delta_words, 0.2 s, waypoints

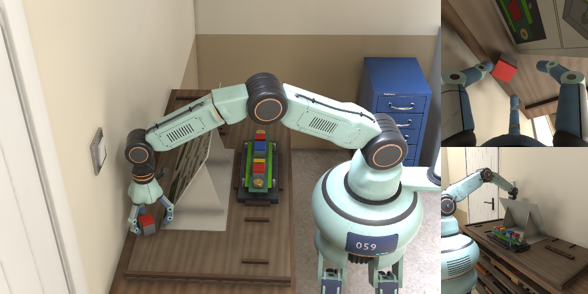R -236 1093 1248, 0 100 0, 46 0 -89, 84, tips 0 -50 146, 44 25 146, -44 25 146. Base. Camera 1165, -2 56 83, 100 3 0

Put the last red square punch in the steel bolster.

R right 1 down 13 away 1 tipaway 0 open 1t500500500i500500500m500500500 B500500500
